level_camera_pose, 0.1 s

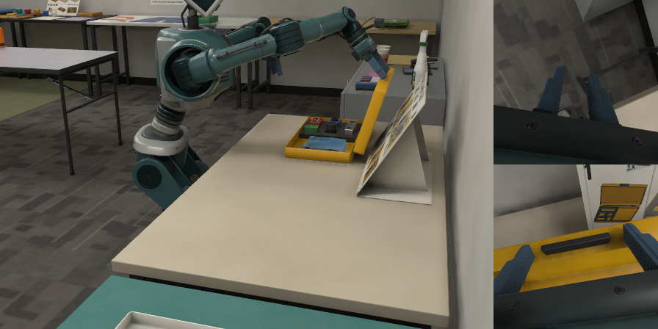R 434 343 1778, 62 76 -19, -30 0 -96, 108. L 122 451 2350, 30 93 22, 60 -1 -80, 28. Base. Camera 598, 0 35 94, 100 1 0
R608586695562576481470500404108 L530613838530593522560499420028 B500500500

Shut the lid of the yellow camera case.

R608586695562576481470500404068 L531613837530593522560499420028
